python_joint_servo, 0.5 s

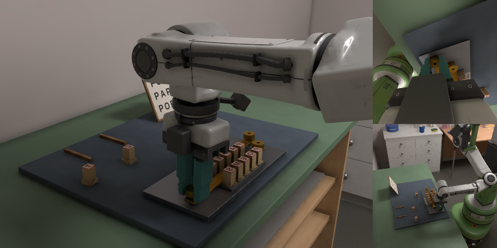R joints -105 63 109 114 -57 -85 -89, 589 203 52, 1 -1 -100, 96 -28 2, 22. Torso joints 503. Base. Camera 335 718 385, 43 -83 -36, -89 -46 0
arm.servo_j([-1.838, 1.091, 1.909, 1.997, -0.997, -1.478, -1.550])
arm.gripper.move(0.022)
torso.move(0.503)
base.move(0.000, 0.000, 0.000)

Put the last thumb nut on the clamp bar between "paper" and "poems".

arm.servo_j([-1.724, 1.294, 2.036, 1.989, -1.113, -1.284, -0.636])
arm.gripper.move(0.000)
